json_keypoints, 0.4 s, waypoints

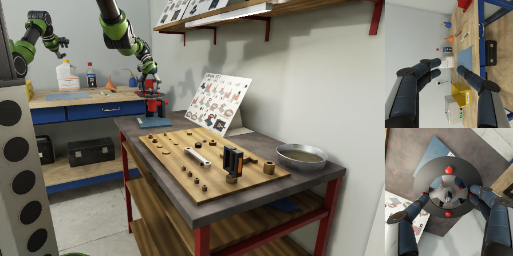R 663 -90 1035, 0 1 -100, 16 99 1, 80, tips 0 -48 147, 12 48 147, -12 50 148. L 612 413 1241, 90 33 -30, -29 -10 -95, 30, tips 0 24 145, 12 -23 146, -12 -23 146. Base. Camera -504 -705 1223, 91 29 -30, 31 -95 1
{"right": {"points": [662.8, -91.2, 1155.1, 655.4, -139.1, 1034.6, 670.9, -40.8, 1035.7], "thumb": [0.0, -47.6, 146.5], "index": [11.5, 48.4, 146.7], "middle": [-11.5, 49.6, 148.5]}, "left": {"points": [504.2, 374.3, 1277.4, 604.5, 410.9, 1217.2, 618.8, 415.9, 1264.5], "thumb": [0.0, 24.0, 145.5], "index": [11.5, -22.9, 146.1], "middle": [-11.5, -22.9, 146.1]}, "base": [0.0, 0.0, 0.000]}

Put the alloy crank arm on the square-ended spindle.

{"right": {"points": [662.4, -90.9, 1160.1, 654.9, -139.2, 1039.5, 670.6, -39.6, 1040.8], "thumb": [0.0, -49.3, 145.5], "index": [11.5, 48.2, 147.3], "middle": [-11.5, 49.4, 146.9]}, "left": {"points": [503.2, 374.7, 1277.4, 603.4, 411.4, 1217.0, 617.8, 416.4, 1264.9], "thumb": [0.0, 23.6, 145.4], "index": [11.5, -23.2, 146.2], "middle": [-11.5, -23.2, 146.2]}, "base": [-0.1, -0.1, 0.000]}
